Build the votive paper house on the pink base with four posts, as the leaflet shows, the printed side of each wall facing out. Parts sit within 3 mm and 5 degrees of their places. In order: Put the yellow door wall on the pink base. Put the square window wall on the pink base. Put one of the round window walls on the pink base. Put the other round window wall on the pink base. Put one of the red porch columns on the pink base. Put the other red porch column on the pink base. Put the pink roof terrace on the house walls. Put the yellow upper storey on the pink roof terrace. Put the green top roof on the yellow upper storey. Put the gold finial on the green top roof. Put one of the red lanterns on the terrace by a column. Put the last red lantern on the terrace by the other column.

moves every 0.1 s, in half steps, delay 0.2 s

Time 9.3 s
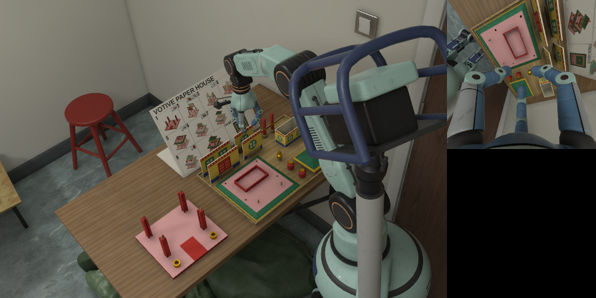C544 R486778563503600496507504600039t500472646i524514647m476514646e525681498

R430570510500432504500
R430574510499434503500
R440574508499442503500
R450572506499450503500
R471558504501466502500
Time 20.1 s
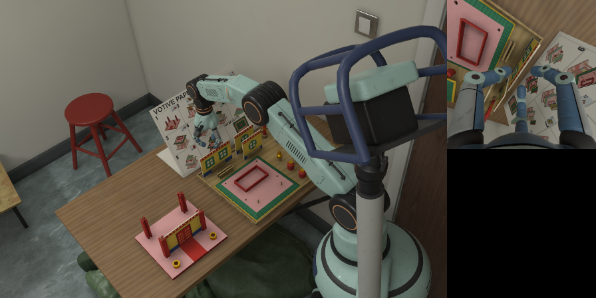C544 R455804576503600497433504574039t500472646i523513646m477514647e505716514

hold
R500502500
hold
hold
R500510500t500504500i496498500m504497500
R503522501500502500500
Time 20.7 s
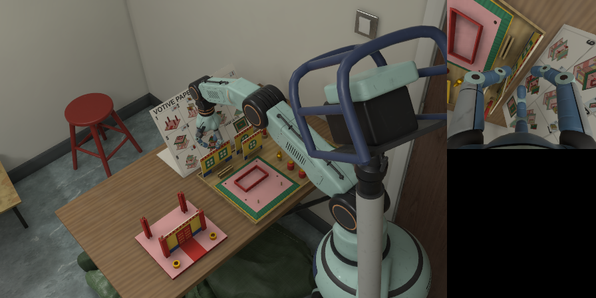C544 R456808578503600497433504574039t500472646i523513646m477514647e505718515

R503534501t500504500i496498500m504498500
R501538502t500504500i496497500m505498500
R500536500t500504500i496497500m504498500
R500526500503500501500t500504500i496497500m504497500
R502514499t500504501i496498500m504497500
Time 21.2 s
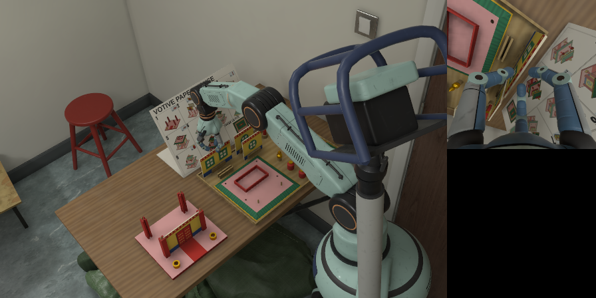C544 R456815578503600497434504575027t500478646i518510647m482511647e504722516

R500506500t500504501i496498500m505497500
Rt500504500i495498500m505498500
R500500500t500506500i495498500m505497500
Rt500506500i495497500m505497500
Rt500505500i495497500m505497500
